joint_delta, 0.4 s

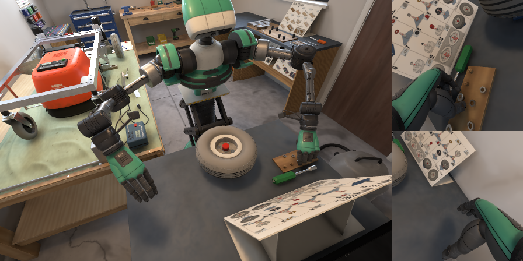R joints 76 65 -44 74 89 -78 -25, 583 -436 194, 0 0 -100, 89 46 0, 95, tips 15 -8 124, 21 102 126, 4 102 125, -12 103 122, -27 100 104. L joints 95 51 -101 89 79 -37 1, 618 190 26, 13 7 -99, -76 65 -5, 12, tips 15 -28 125, 15 -66 125, 6 -43 74, -10 -40 66, -21 -39 59. Torso joints 232. Base. Camera 939 -349 690, -70 20 -69, 34 94 -7

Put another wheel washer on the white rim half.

R500500500500500500500501t500499500i500501499m500500500l500501499 L500500500500500500500490t500494500i500505500m500500500r500500499l500500499 B500500500
